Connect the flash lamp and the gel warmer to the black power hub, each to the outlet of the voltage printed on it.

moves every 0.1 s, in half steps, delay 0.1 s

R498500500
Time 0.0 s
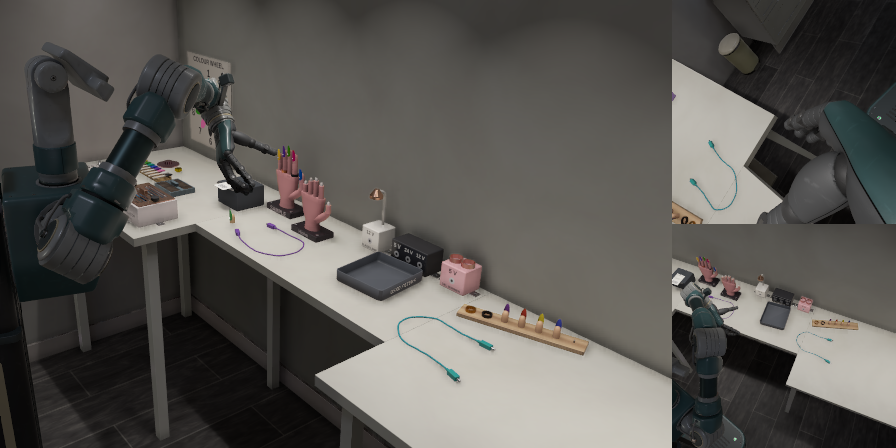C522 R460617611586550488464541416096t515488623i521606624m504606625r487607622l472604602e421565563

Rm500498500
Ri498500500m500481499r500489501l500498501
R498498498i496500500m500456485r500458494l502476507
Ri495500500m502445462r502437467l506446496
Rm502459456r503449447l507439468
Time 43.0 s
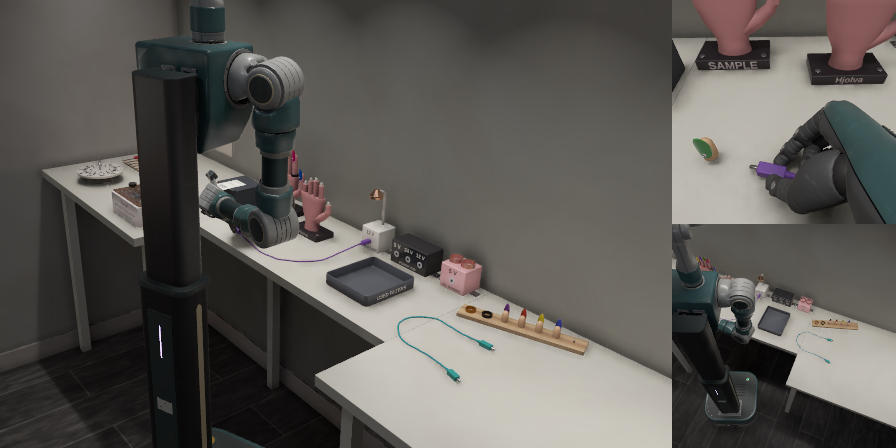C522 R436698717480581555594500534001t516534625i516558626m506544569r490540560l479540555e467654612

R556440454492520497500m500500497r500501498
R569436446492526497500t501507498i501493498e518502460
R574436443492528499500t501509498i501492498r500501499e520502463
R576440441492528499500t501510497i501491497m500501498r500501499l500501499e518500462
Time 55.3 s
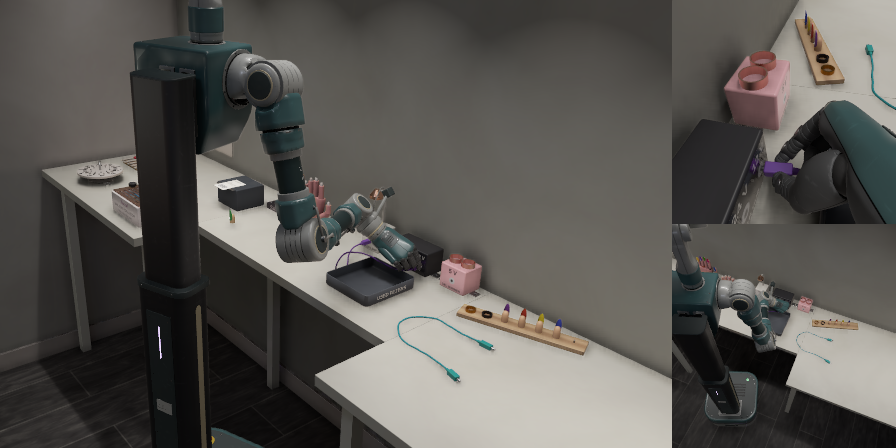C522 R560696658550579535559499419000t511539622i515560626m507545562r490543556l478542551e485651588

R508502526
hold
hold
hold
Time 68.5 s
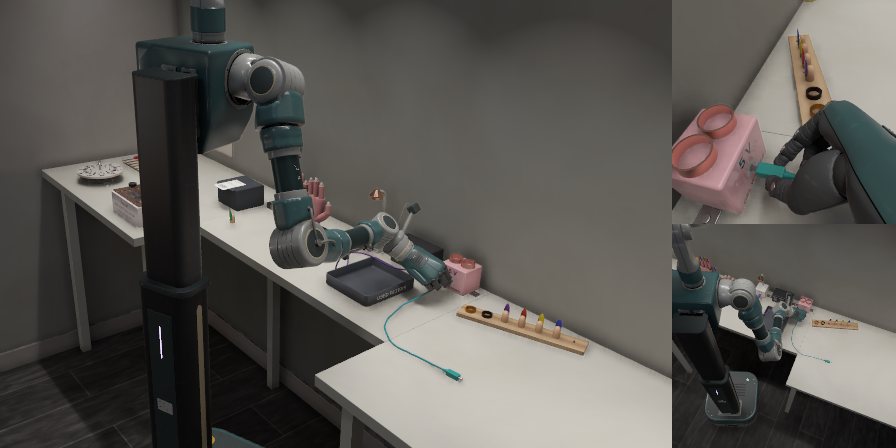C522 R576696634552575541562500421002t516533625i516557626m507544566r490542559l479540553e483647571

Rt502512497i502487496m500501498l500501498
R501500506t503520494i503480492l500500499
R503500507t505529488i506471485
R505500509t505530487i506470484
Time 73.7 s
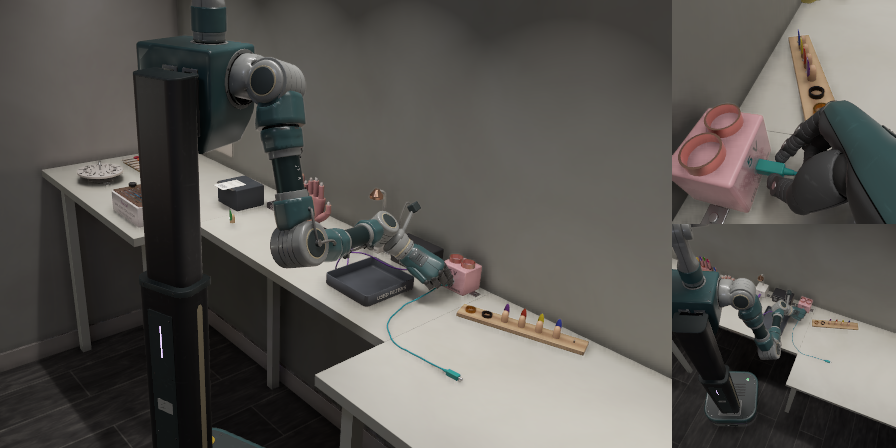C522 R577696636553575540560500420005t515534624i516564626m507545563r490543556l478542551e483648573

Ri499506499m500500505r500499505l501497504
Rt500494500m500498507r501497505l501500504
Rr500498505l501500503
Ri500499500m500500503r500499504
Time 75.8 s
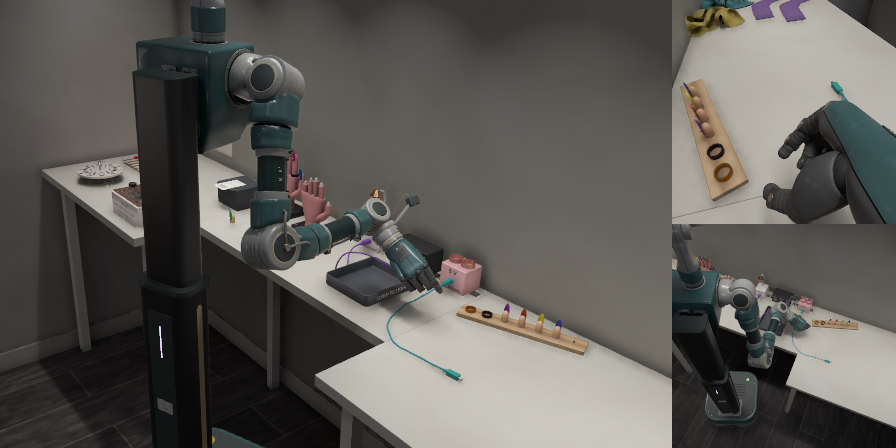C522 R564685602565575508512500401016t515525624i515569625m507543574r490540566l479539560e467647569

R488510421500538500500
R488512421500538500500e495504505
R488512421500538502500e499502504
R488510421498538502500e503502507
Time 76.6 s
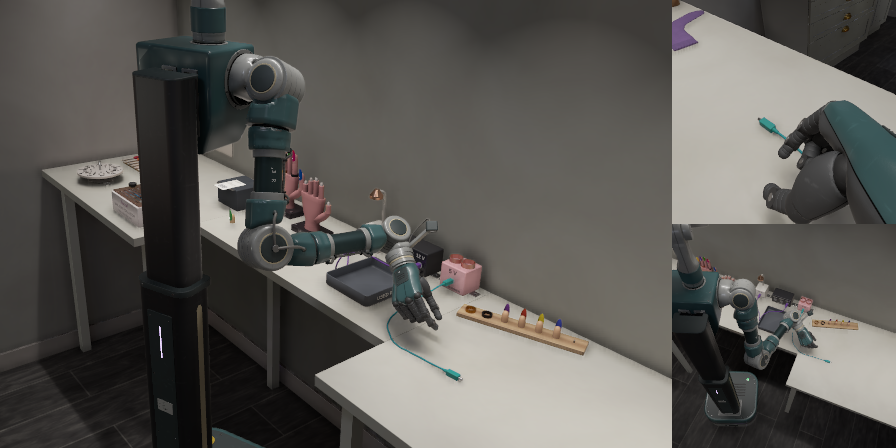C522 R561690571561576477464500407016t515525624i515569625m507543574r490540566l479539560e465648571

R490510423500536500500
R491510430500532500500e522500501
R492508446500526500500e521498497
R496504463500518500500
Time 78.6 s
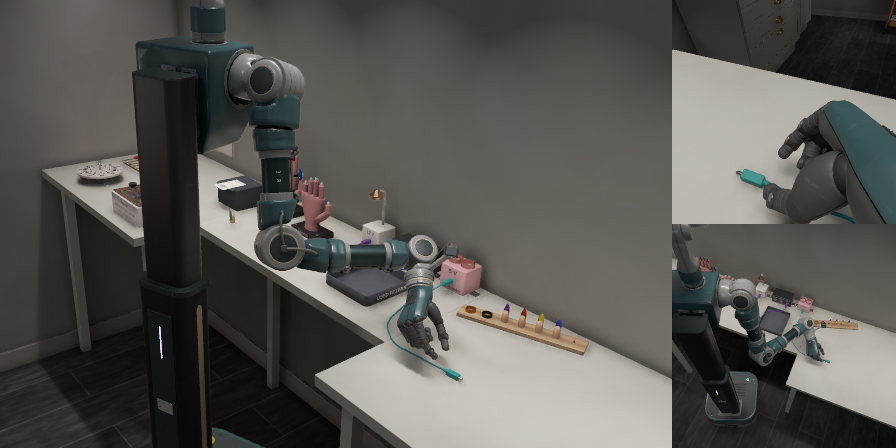C522 R561696549547576456432500427016t515525624i515569625m507543574r490540566l479539560e476649575

R527534484500520500500e555506547
R514532490500510500500e534506544
R505524495500504500500e517506533
R501516496e511504522
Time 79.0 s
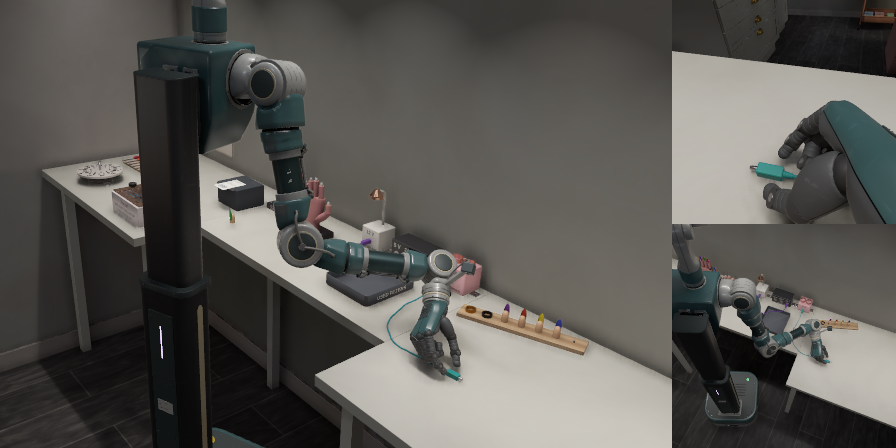C522 R565702547542577452425500434016t515525624i515569625m507543574r490540566l479539560e483650582

hold
R498502500
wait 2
Rt499503500i500496500
hold
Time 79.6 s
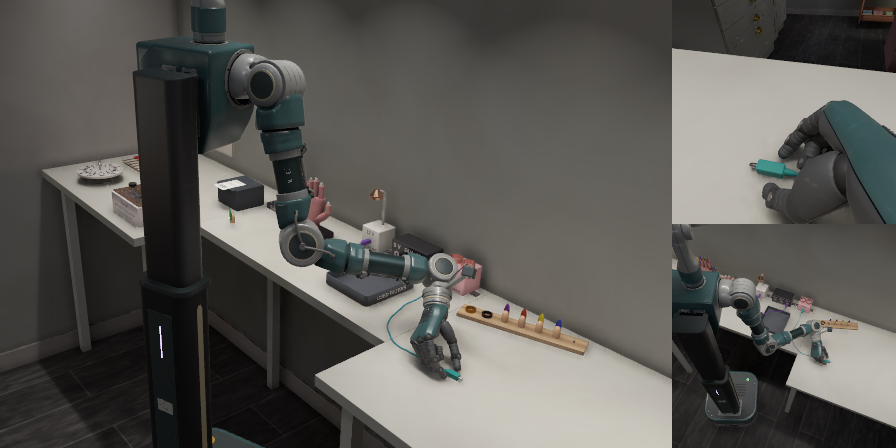C522 R566703546542577452425500434016t516525624i515569625m507543574r490540566l479539560e484651585

Rt499503500i500496500
Rt499504500i500496500
Ri500496500
Rt499504500i500496500
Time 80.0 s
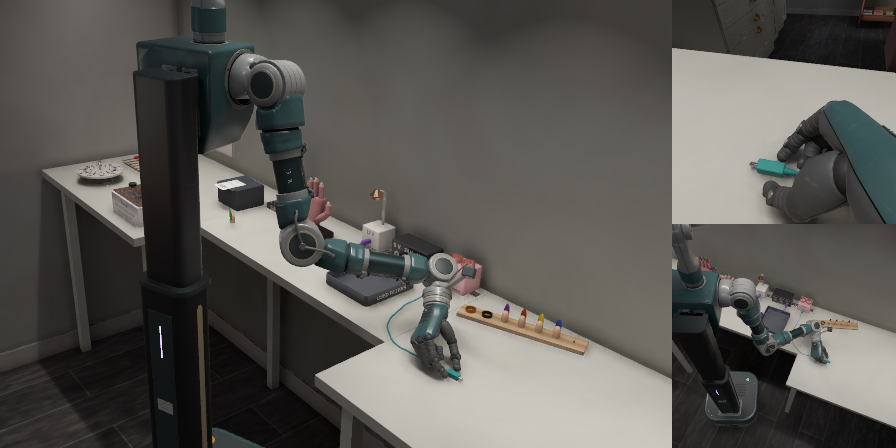C522 R566703547542577452425500434012t516527624i515565625m507543574r490540566l479539560e484651585

Rt499504500i501495500
Rt499504500i501495500
Rt498504500i500495500
Rt498505500i500495500
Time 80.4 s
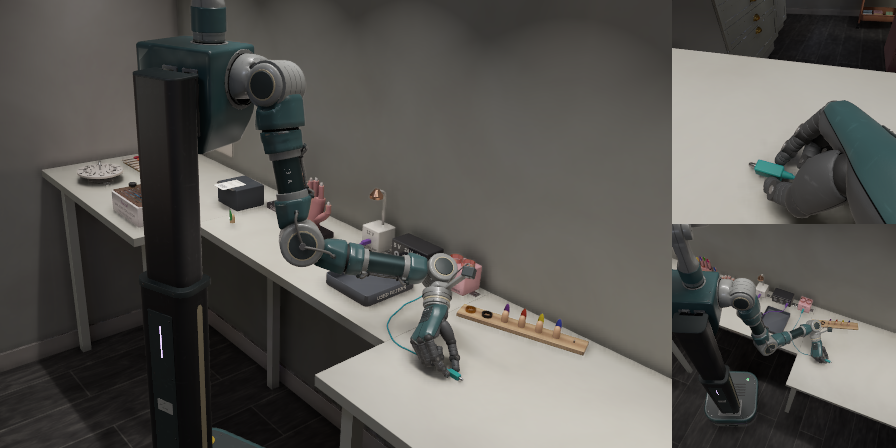C522 R566703547542577452425500434005t517531625i516558626m507543574r490540566l479539560e484651585

Rt498501500i500499500
Rt499506498i501495498m500500499r500500499l500500499
Rt499510496i501491496m500500497r500500497l500500497
Rt500512496i502489496l501500497
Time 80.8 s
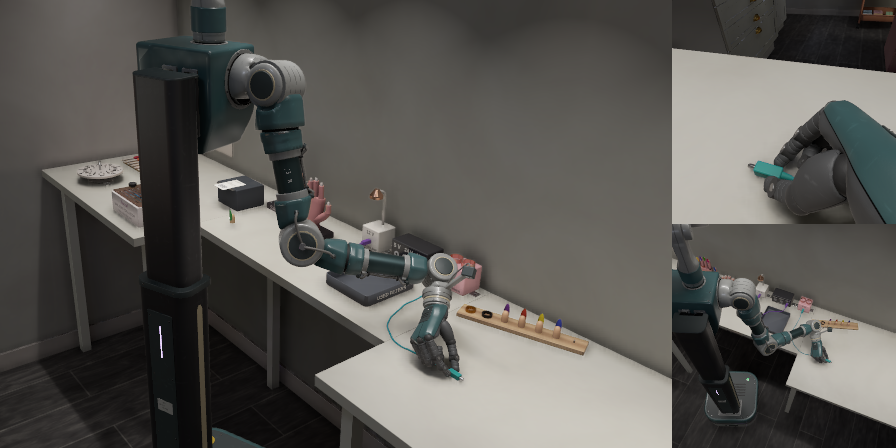C522 R566703546542577452425500434002t517533624i516556625m507544573r490540565l479539559e484651585

R498496500m500500497r500500497
R498490502m500500497r500500497l501501497
R496476510500496500500t499508498i501493498m500500497
R492460523500492500500t499505499i500496499m500500497r500500497l500500498
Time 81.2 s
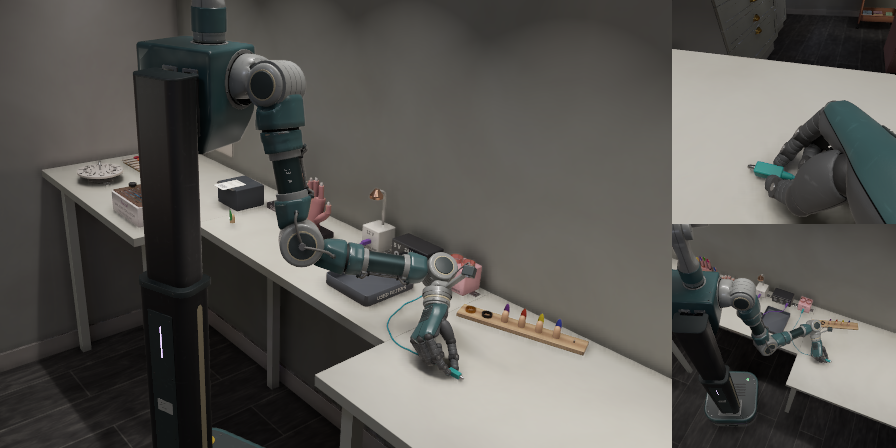C522 R566702547542577452425500433002t516533624i516557625m507544569r490540561l479540555e483651585

R487446543500484500500t500505499m500500497r500501498l500501498
R484438560498476498500i501495498
R478436573498472500500i501494498l500501499
R478434577500470500500t501507498i501493497r499501499e454502495
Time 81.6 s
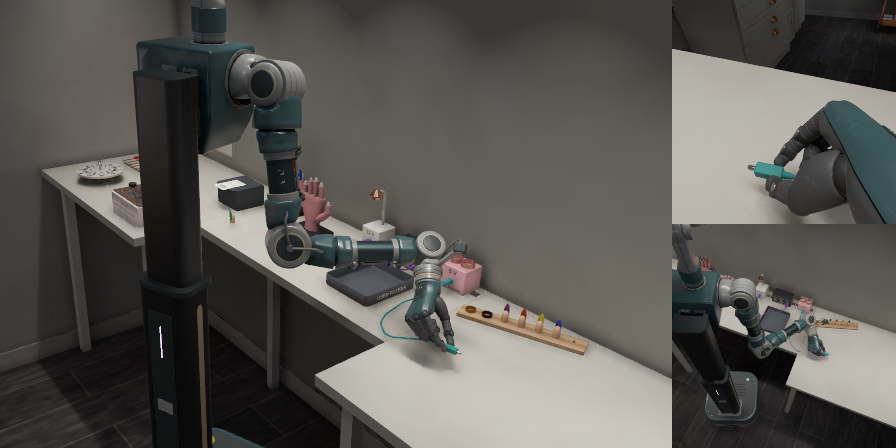C522 R563690558549576459436500423002t515533624i516557625m507544567r490541559l479541553e474652585

R475440581500470500500t501508498i501492498m500501498r499501498e459500491
R473448583500470500500t501509497i501491497l500501499
R466460588500468500500t502510497i502490497m500501498r500501498l500501498
R459472591500468500500t502511497i502489496m500500498r500501498
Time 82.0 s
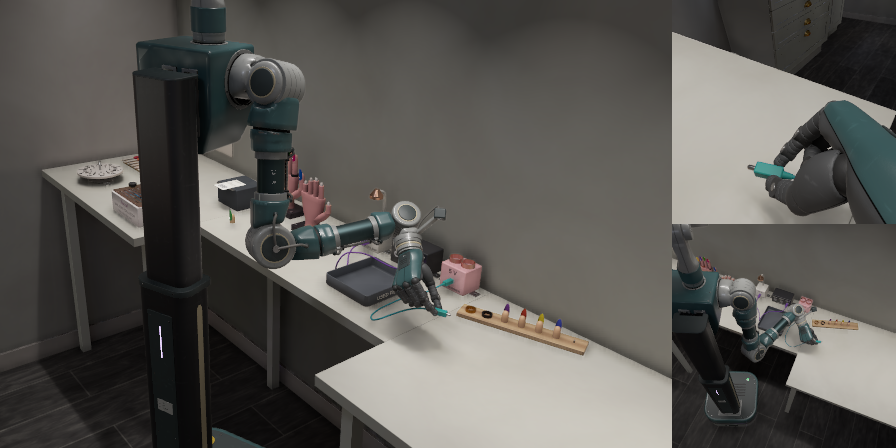C522 R558679575557577470454500411002t516533624i516557625m507545565r490542558l478542552e465652585

R455482592500468500500e456496497
R453486594500470500500t501511497e466492486
R453488592500470500500e477492476
R453488592500470500500e480494483
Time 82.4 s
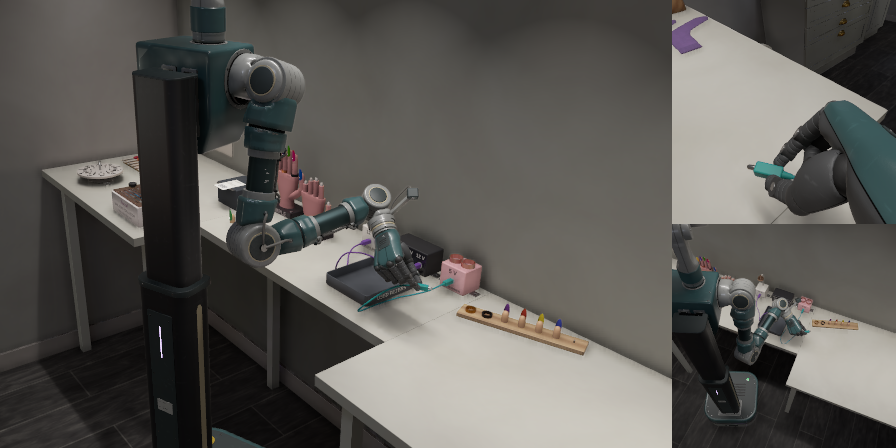C522 R550676592561577481471500404002t516533624i516556625m507545563r490543556l478542551e458652584

R455488592500470500500e490496484
R453488594500470500500e491496491
R455488592502468500500e492498499
R455490592502468500500t501509497i501491497e493500505
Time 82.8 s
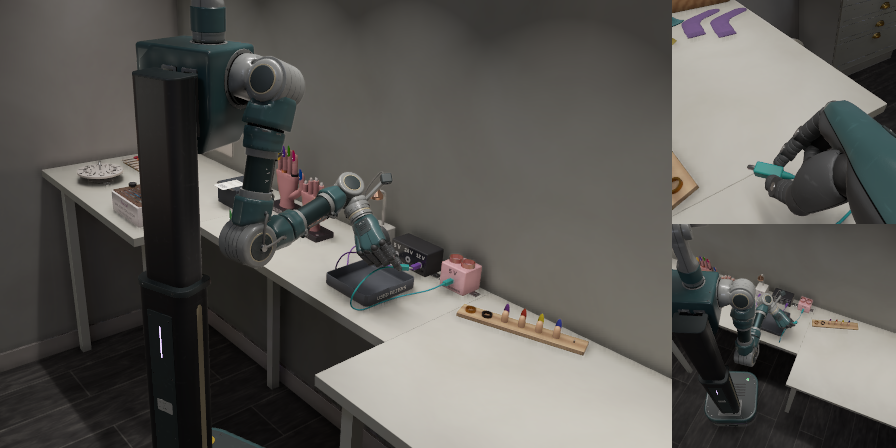C522 R540673614564577497495500400002t516533624i516556625m507545563r490543556l478542551e455650581

R461496595500468500500t501506498i501495498e507502505
R468504598500468500500t501505499i501496499m500500501r500500501l500500501e514506514
R478516598500470500500i501495499m500500502r500500502l501499502e517508523
R484524599502470500500t501505499
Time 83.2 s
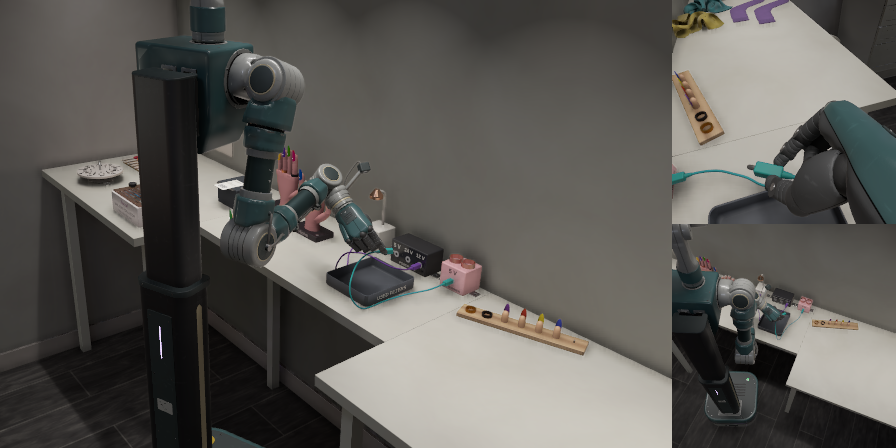C522 R534673631564577509514500401003t516533624i516557626m507545564r490542557l478542552e456651583

R491530598502468500500i500494498m500499502r500499502
R493532598500468500500
R497538593500468500500t501507498i501493497
R507546586500468500500t501508498i501492497m500501499r500501499l500500499
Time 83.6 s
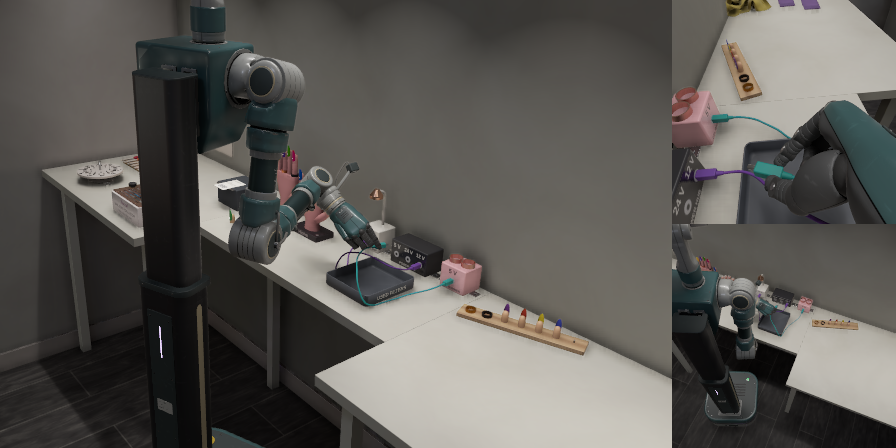C522 R532680654560576524538499407002t516533624i516557626m507544566r490541559l479541553e460653591

R521554572502468502500t501509497i501491497m500501498r500501498l500501499e557504509
R535560558502470502500t502510497i502490497l500501498e583502497
R542552543502476500500t502511497i502489496m500500498r500501498e590498492
R534536530500482500500e567496497
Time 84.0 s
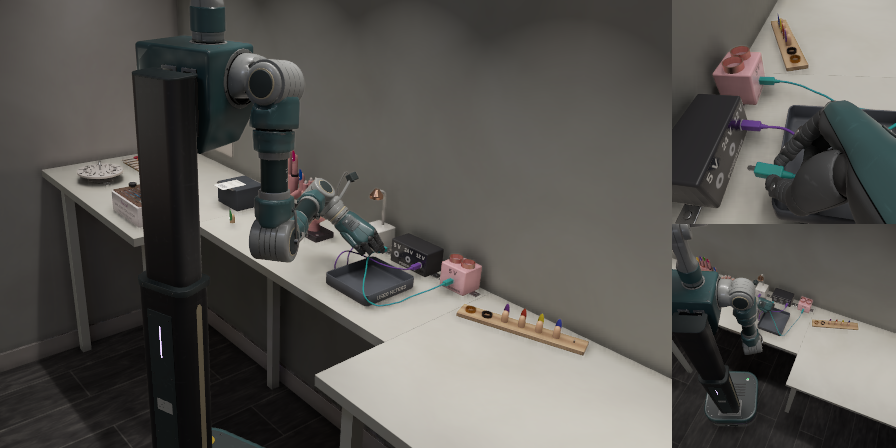C522 R538692667554577535555500417002t516534624i516557626m507545564r490543557l478542551e474654592

R518516517500490500500e537496498
R505506507t502507498i501493497
R498500502502498500500t501504499i500496499m500500501
R498498500t502504499m500500502r500499501l500499501
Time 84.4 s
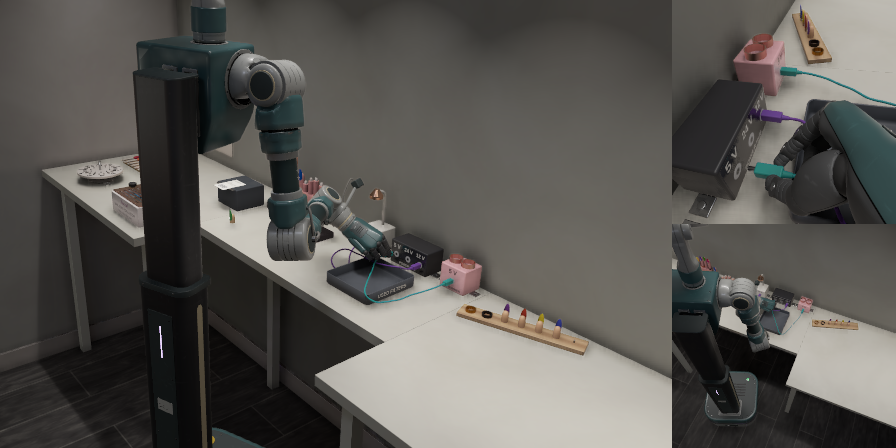C522 R541694670552577538559500419002t516533624i516557625m507545563r490543556l478542551e478653592

R498498498500500500500r500499502l500499502
Ri501494498m499500502
R498500502
R499502504498502502500
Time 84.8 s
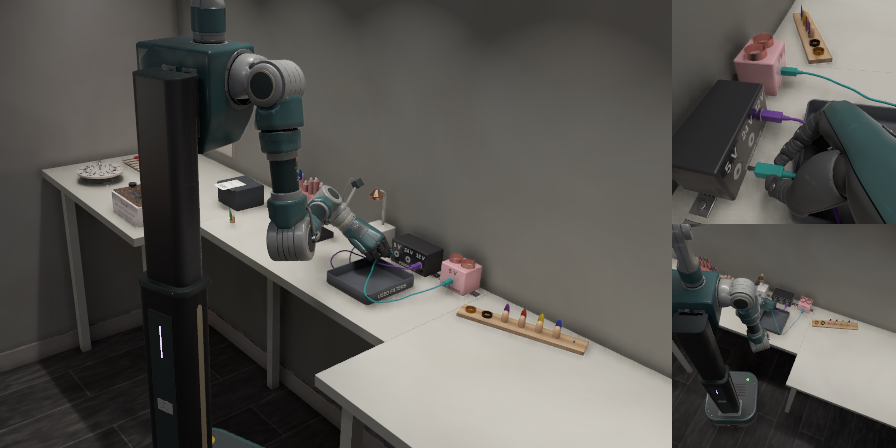C522 R541694670552577538559500419003t516533624i516557626m506545566r490542558l478541553e478653592

R503502509497506504500
R506504511495508505500
R506506511495506503500
R505504509498504502500
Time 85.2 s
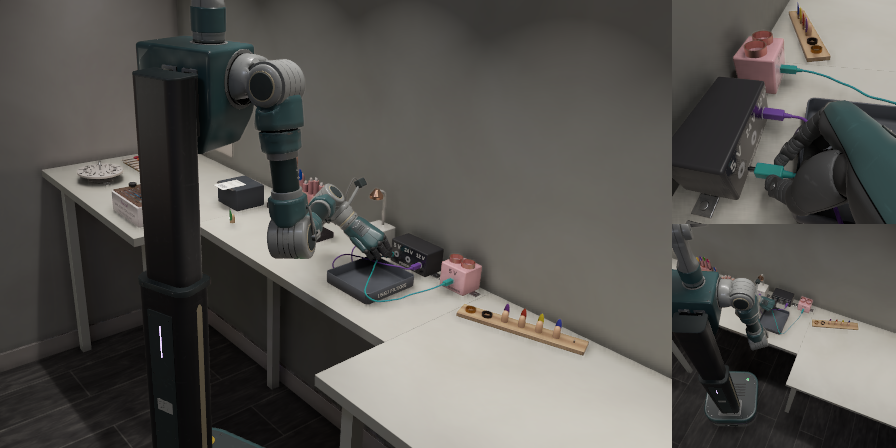C522 R542695671551579534556499417003t516533624i516557626m506545566r490542558l478541553e478654596

R501502504
hold
hold
R500500500
R500500502
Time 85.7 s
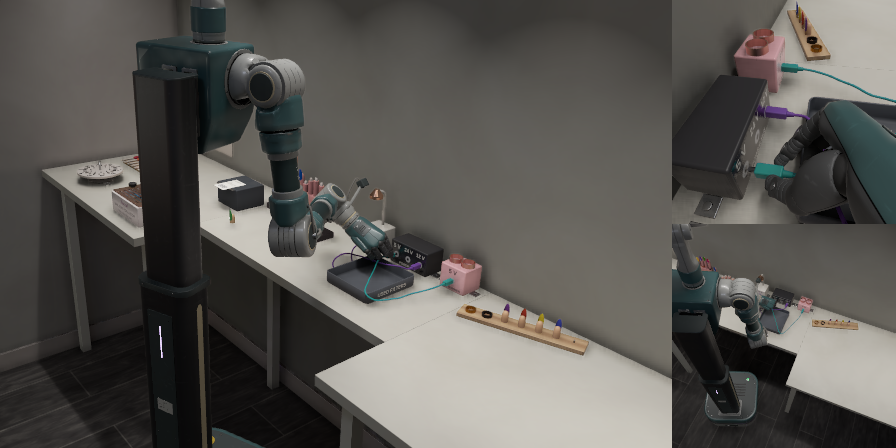C522 R543696672551579533555499417003t516533624i516557626m506545566r490542558l478541553e479654598

R501500504
R503500507
R505500507
R505500507i501493498m500499501r500500501l501500501
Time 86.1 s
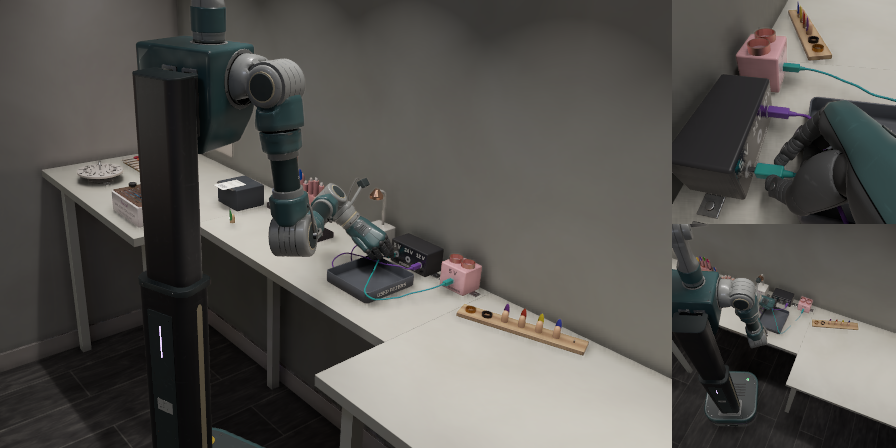C522 R543696673551579533555499417003t516533624i516558626m506545566r490542558l478541553e479654599

Rt503506499i501492498l501500500
Rt503507498i501491497m500500499r500500499
Rt504507498i502489496m500501498l500501498
Rt504508498i502488496m500500497r499501498
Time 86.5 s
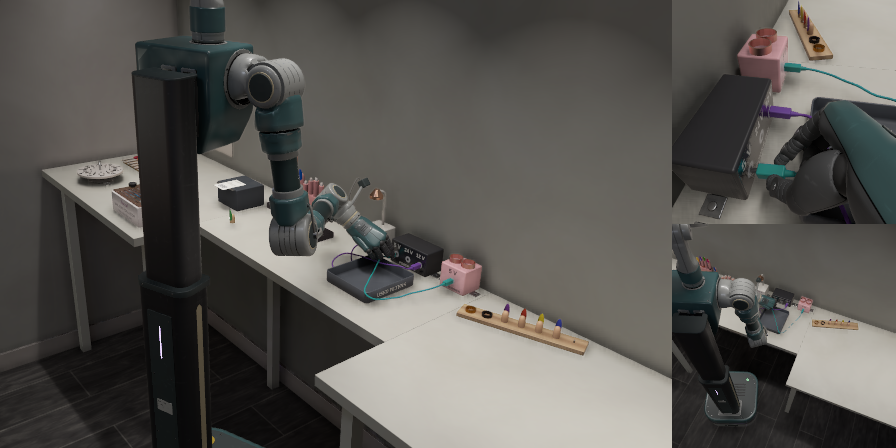C522 R543696673551579533555499417002t515534624i516558626m506544566r490542559l479541553e479654600

Rt504510497m500501498r499501498
Ri502488496m500500498
R501502504l500500499
R501504504
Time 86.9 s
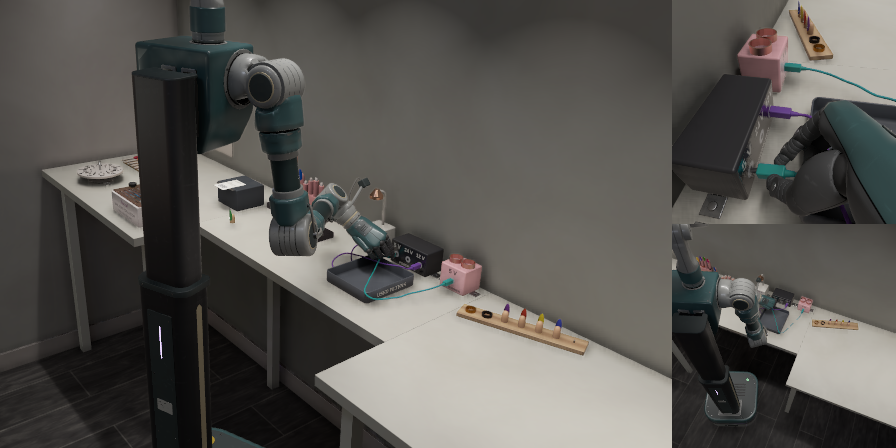C522 R544696673551579533555499417002t515534624i516557626m506545563r490543557l478542551e479654600

R501504504
R501504504
hold
hold
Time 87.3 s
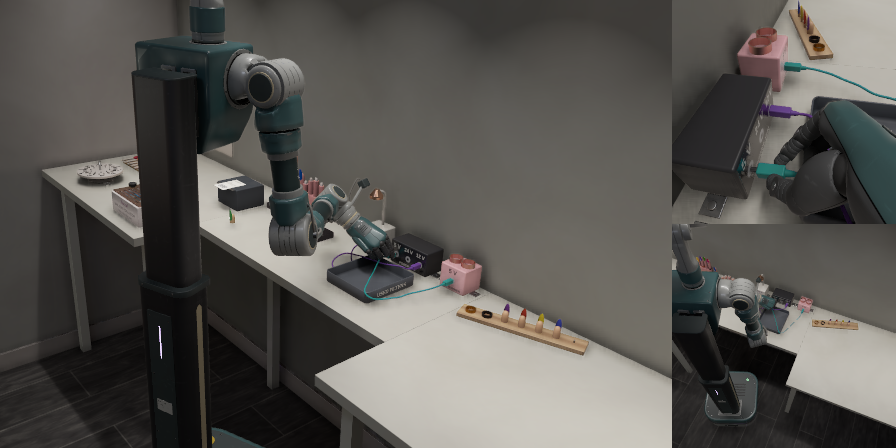C522 R543696673551579533555499417001t515535624i516557626m506545563r489543556l478542551e479654600

R503504505t505516495i504480492m500500501l501500501
R503506505t506525490i506472486
Rt506526489i504470484
R505506509t505526489i502469483m500500499
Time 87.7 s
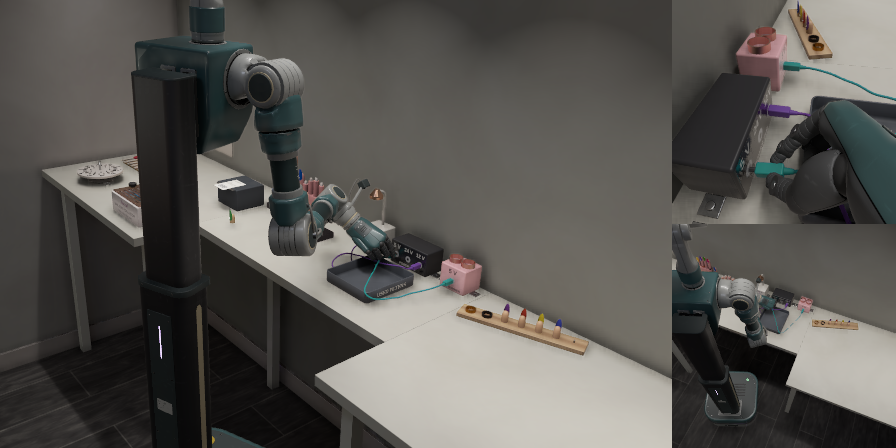C522 R543696673551579533555499416000t516535624i518557626m506545564r489543557l478542551e479654600

R505508509t503527488i505471485l500500499
R504508511r500500499
R506508513500502500500
R508508515
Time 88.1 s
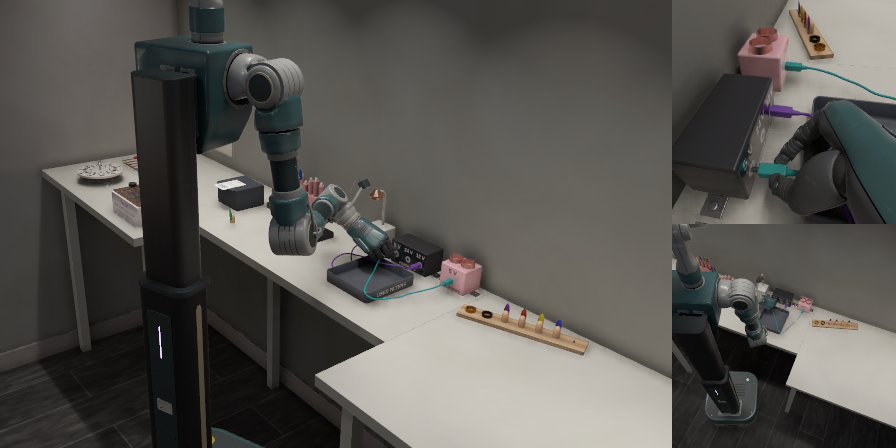C522 R544696673552579533555499416000t514536623i516557625m506545563r490543556l478542551e480654600

R509508518
R511508518500500500500
R511508518500502500500
R513508520
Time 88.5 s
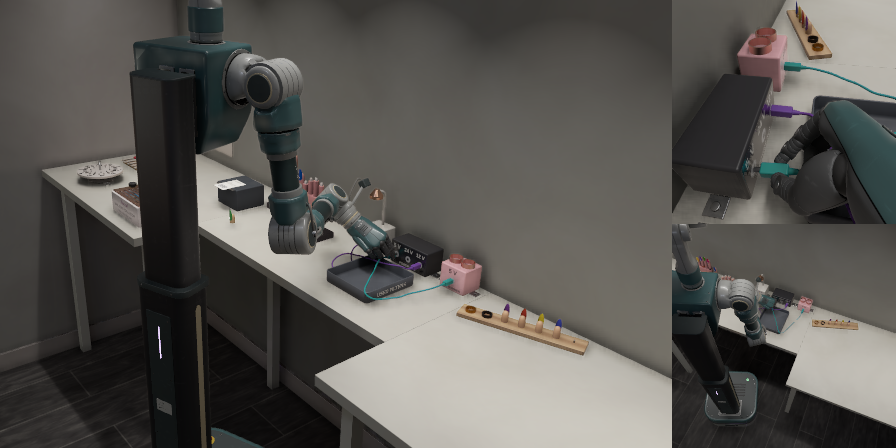C522 R544696674552579532553499415000t512538623i516558626m506545563r490543556l478542551e480654602

hold
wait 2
R511508518
R511508520
R511508522
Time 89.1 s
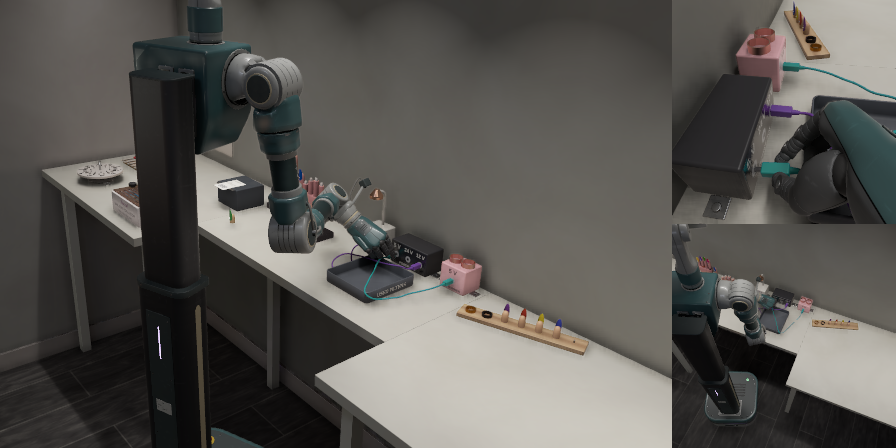C522 R544696674552579530552498415000t512539622i516559626m506545563r490543556l478542551e480654604

hold
R511508522
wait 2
R511508522
R510508524
R512510526
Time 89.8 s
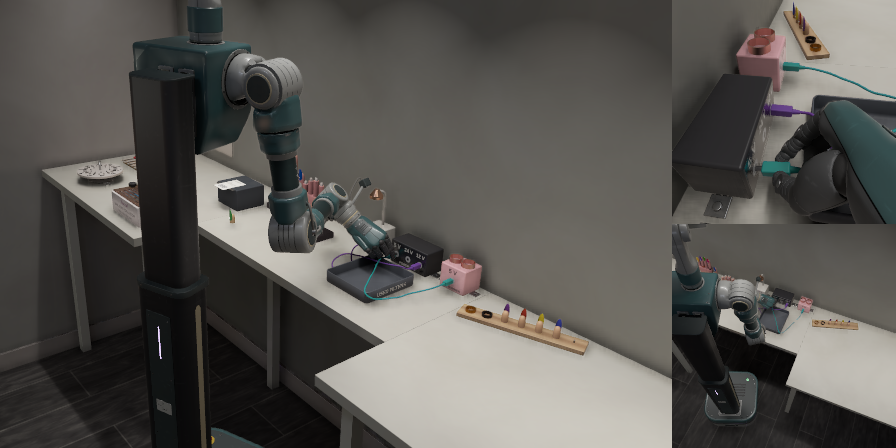C522 R544696675553580530552498414000t511540622i515560626m506545563r490543556l478542551e480654605

R514510529
hold
R516508529
hold
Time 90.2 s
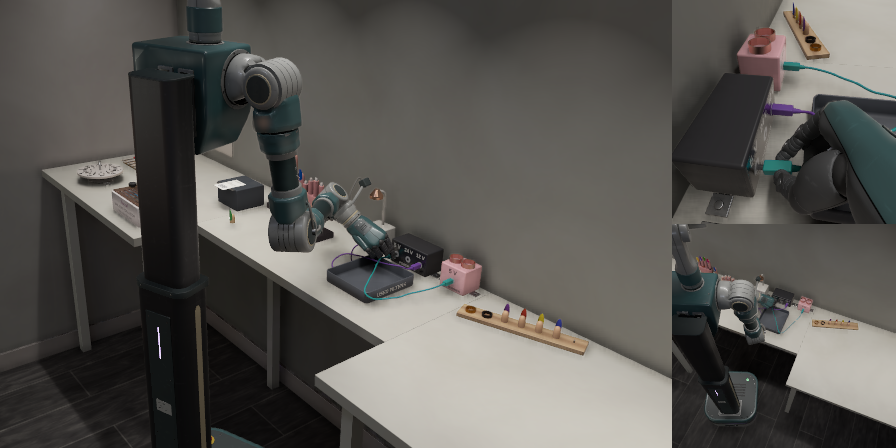C522 R544696675553580530551498414000t511541621i515562626m506545563r490543556l478542551e480654606

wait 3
R514510527
hold
R516510529
R515510531
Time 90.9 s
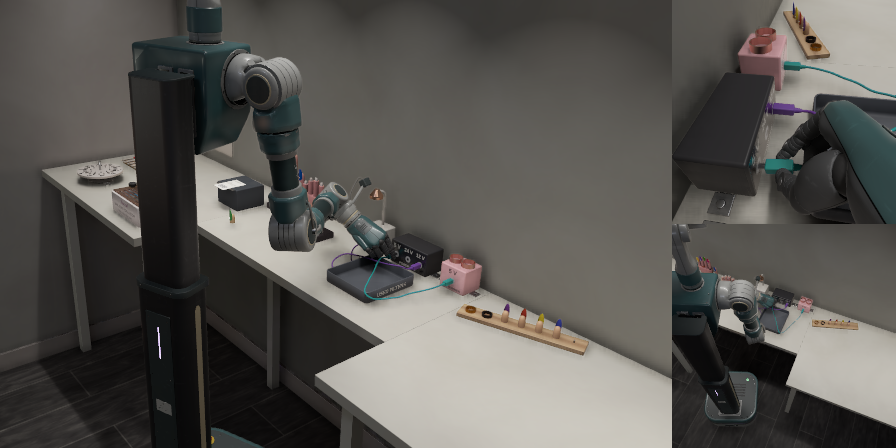C522 R544696676553580529551498414000t510543620i515563626m506545563r490543556l478542551e480654606

R517510531
R519510531t508518493i507463484
R518510529504494501500
hold
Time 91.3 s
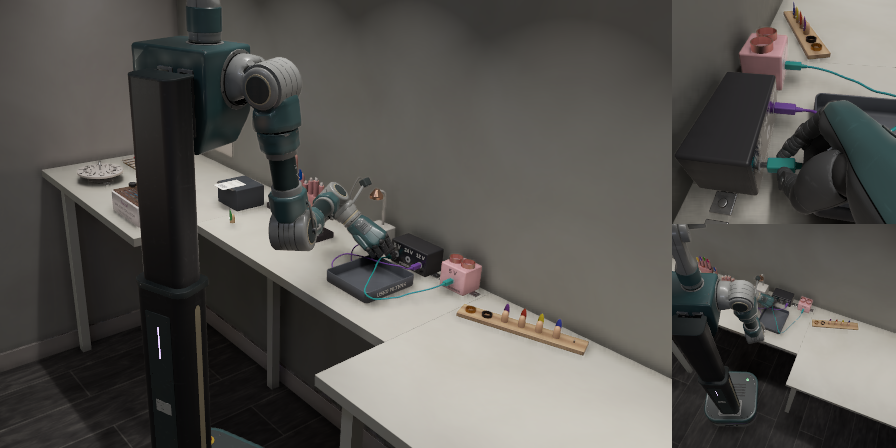C522 R544697676553580529551498414000t509546619i515565627m506545563r490543556l478542551e480654608

R516510527
hold
hold
R516510527
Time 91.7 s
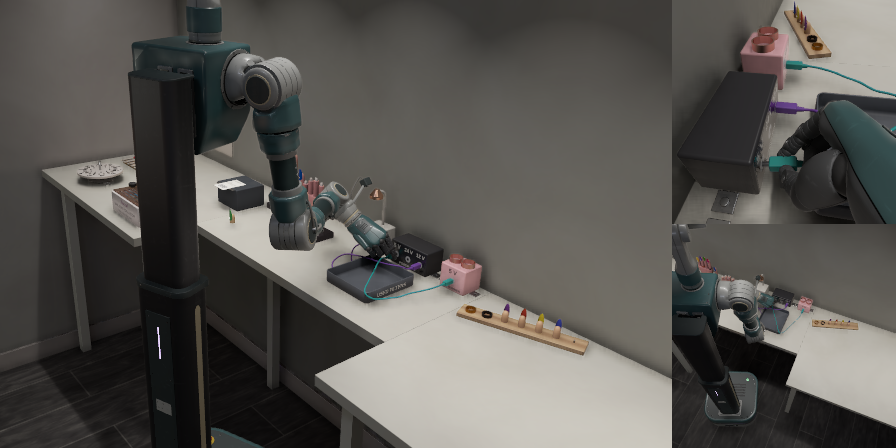C522 R544697677553580529551498414000t508547619i514567627m506545563r490543556l478542551e480654608

R514510529
R513510530
R515510531
hold
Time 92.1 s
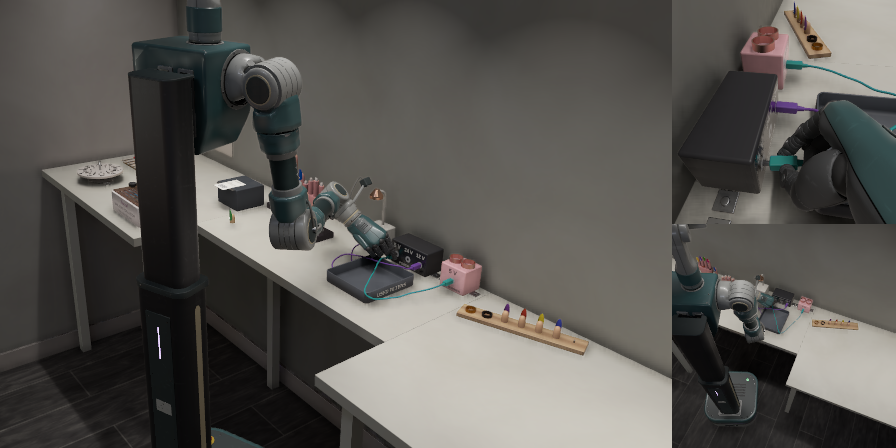C522 R544697677553580529551498414000t508549619i514568628m506545563r490543556l478542551e480653608

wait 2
R514510529
R513510530
R513510532
R513510532
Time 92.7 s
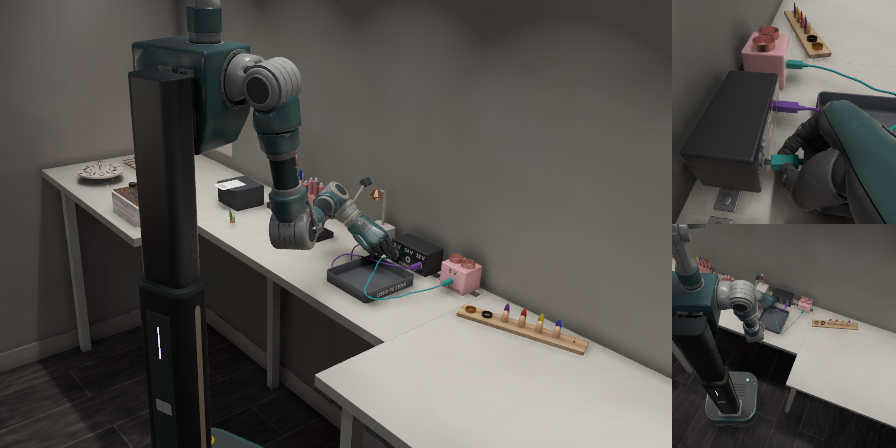C522 R544697677553580529551497414000t508550618i514569628m506545563r490543556l478542551e480653609

hold
hold
hold
R513508522t509505499i507461486
R512506516t509502500i506465488
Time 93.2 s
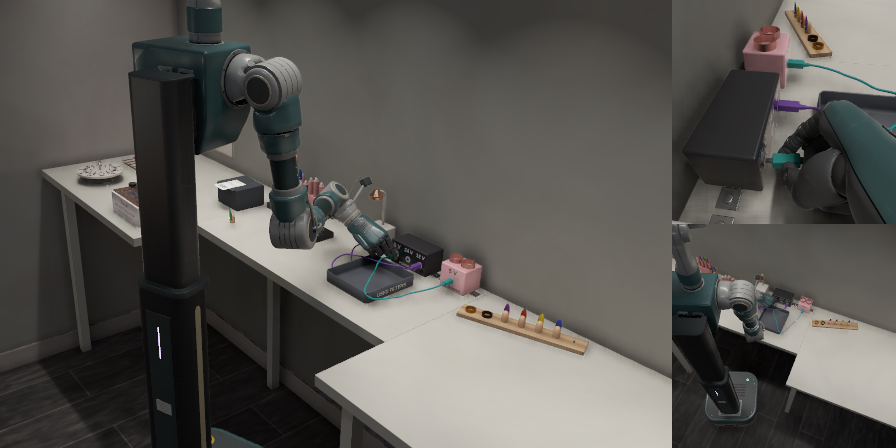C522 R544697678553580529551498414000t508551617i514570628m506545563r490543556l478542551e480653609

R511504508504492501500t509500501i506468490e512500478
R508502501504490501500t508499502i505470491e511500471
R507500495t507499501i501472491
R503496494t505500501i496476492
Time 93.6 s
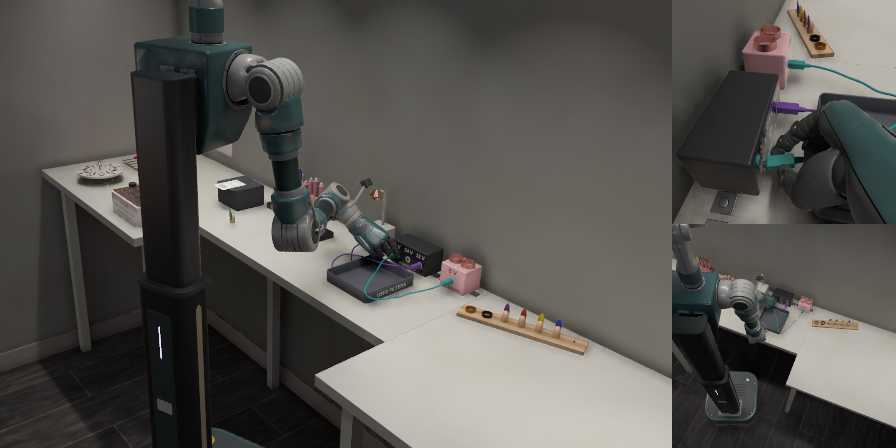C522 R545697676552580531553499415000t510546620i520565628m506545563r490543556l478542551e481654606

R500498490502494500500i501479493
R498498489502496500500i502482494
R497500491i502484495
Rt506505499i501487496
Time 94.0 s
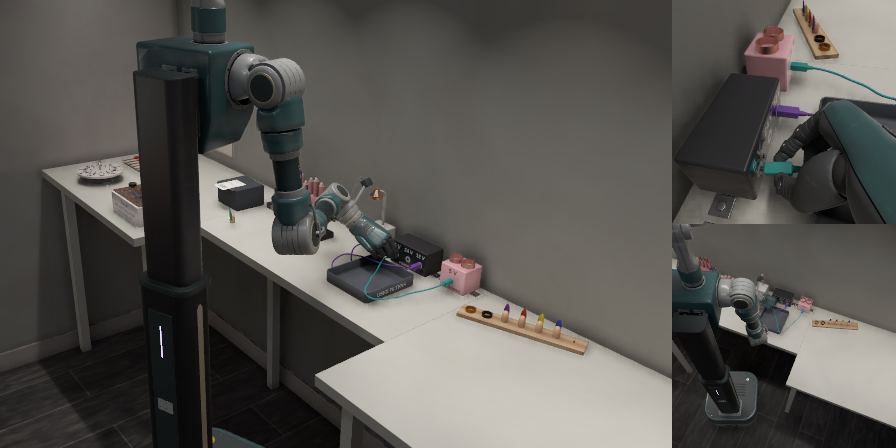C522 R545696675550580534556500417000t510539623i517560627m506545563r490543556l478542551e481654601

Rt505502499i500491497
Rt504502500m500500501r500500501l501500501
Rt504504499m500500502r500500502l501499502
Rt502503500i500496499m500500501r500500501l500500501
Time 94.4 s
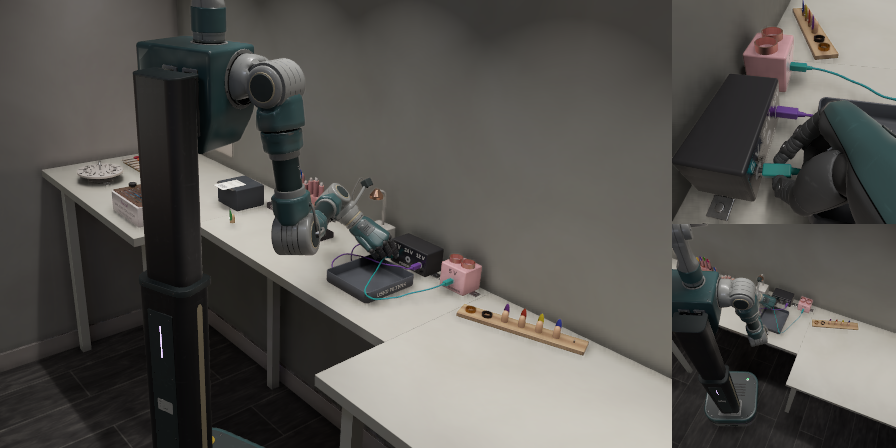C522 R545696674550579534556500417001t510536623i517559626m506545563r490543556l478542551e481654601

Rt500501500i500501501m500500499r500500499l500500499
Ri500502501
R498500500t500499500i500502500l500500499
Ri500502499
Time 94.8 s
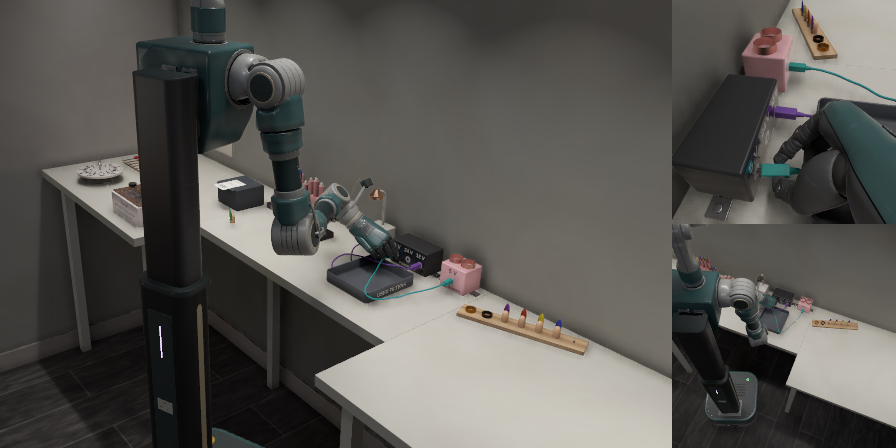C522 R545696674550580534556500417002t509535623i517561627m506545563r490543556l478541551e480654600

Rt501497499i500503499
Rt503491500i499508499m500500503r500498502l500500502
Rt504492501i499506500m500499504r500498506l501499503
Rt504495501m500500506l501498506
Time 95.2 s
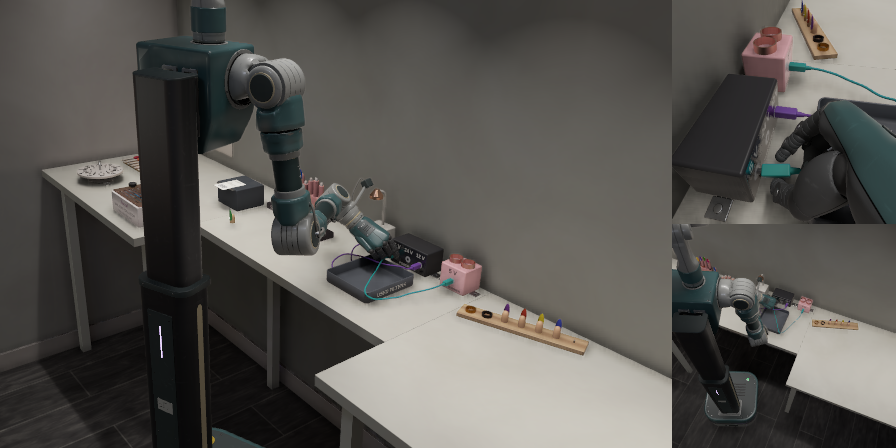C522 R545696674550580533555500417012t512528623i516567626m506544565r490541558l478541552e480654600

Ri499500500m500500506l501499503
Rr500500502
Rm500501503r500500502l500500502
R498500500500498500500m500500502r500500502
R496500499500496500500m500500502r500500502
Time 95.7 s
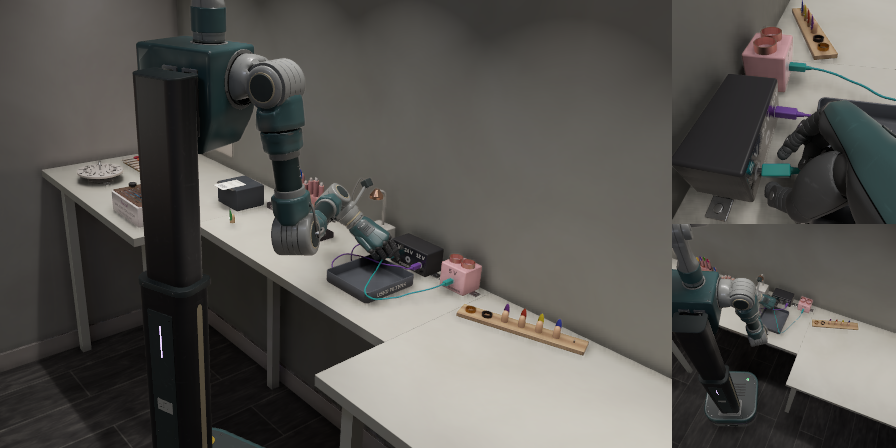C522 R545696674550580534555500417014t514527624i515568626m506544571r490540563l478540557e480654600

R494500497500494500500t501500501m500500502r500500502l500500502
R491500494500492500500m500500502r500500502
R493500493l501500501
R495500495500496500500l501500501
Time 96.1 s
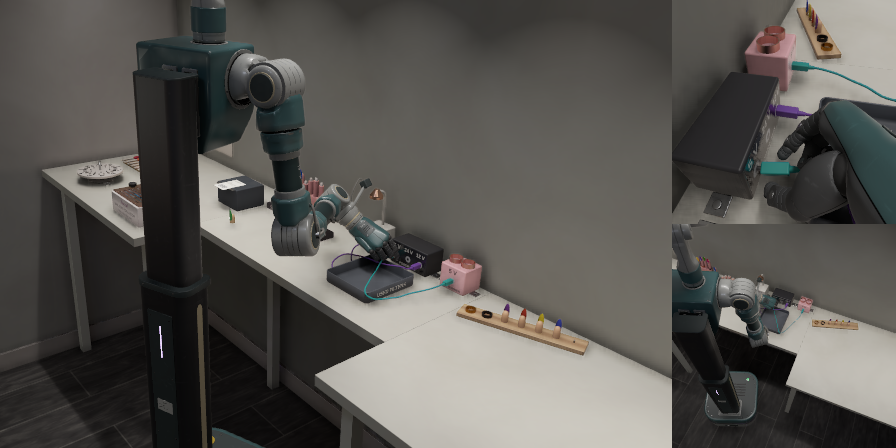C522 R545696674549580535559500419014t515527625i515568626m506544573r490540565l478539559e481653599

hold
hold
hold
Rt500506500i500493500
hold
